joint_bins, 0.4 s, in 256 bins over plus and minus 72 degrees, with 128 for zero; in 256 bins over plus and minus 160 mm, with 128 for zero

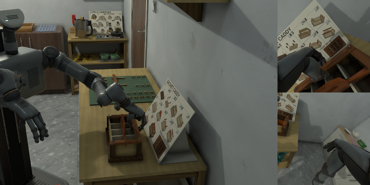R joints 25 65 5 124 62 -97 35, 534 -336 274, 0 0 -100, 100 0 0, 96, tips 17 -13 122, 29 106 123, 6 107 125, -18 107 121. L joints 59 28 -48 75 25 -95 80, 713 140 106, -3 1 -100, -80 -59 2, 19, tips 16 -28 124, 25 -64 124, 6 -63 124, -14 -43 56. Torso joints 541. Base. Camera 1363 -1011 879, -44 80 -40, 87 49 2

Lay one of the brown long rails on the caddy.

128 128 128 128 128 128 128 255 128 128 128 128 128 128 128 128 128 128 128 128 127 128 128 129 128 129 128 12 128 128 128 128 128 128 128 128 128 128 128 128 128 128 128 128
